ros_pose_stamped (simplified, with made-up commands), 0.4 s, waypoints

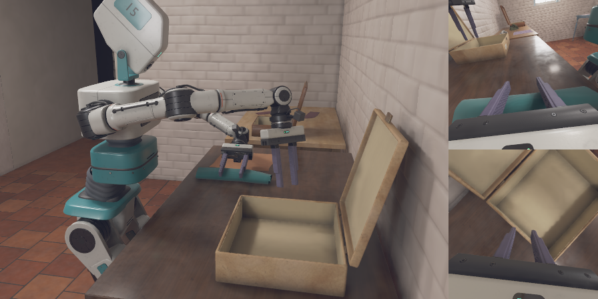R 647 -216 977, 14 -21 -97, -84 -54 0, 40. L 425 99 882, -5 -93 -36, -100 5 0, 69. Base. Camera 656 -1400 1416, -16 95 -28, 99 17 0
right_pose: {position: {x: 0.6471, y: -0.2163, z: 0.9768}, orientation: {x: 0.871, y: -0.474, z: 0.116, w: 0.060}}
right_gripper: {position: 0.0405}
left_pose: {position: {x: 0.4250, y: 0.0995, z: 0.8822}, orientation: {x: 0.568, y: -0.598, z: 0.390, w: 0.410}}
left_gripper: {position: 0.0694}
base: {forward: 0.0000, left: 0.0000, turn_left: 0.000}

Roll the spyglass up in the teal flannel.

right_pose: {position: {x: 0.6473, y: -0.2162, z: 0.9772}, orientation: {x: 0.874, y: -0.467, z: 0.114, w: 0.062}}
left_pose: {position: {x: 0.4283, y: 0.1612, z: 0.8924}, orientation: {x: 0.568, y: -0.598, z: 0.388, w: 0.411}}
base: {forward: -0.0004, left: 0.0000, turn_left: 0.000}
